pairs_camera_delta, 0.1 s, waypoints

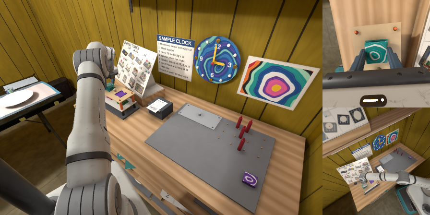R -342 -150 1003, -21 66 72, 63 -48 62, 48. Camera 660, -4 -78 -63

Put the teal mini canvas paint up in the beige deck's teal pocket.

position x=+0 y=+2 z=+2 rotation rx=+0.1 ry=-0.1 rz=+0.0 grip=-5
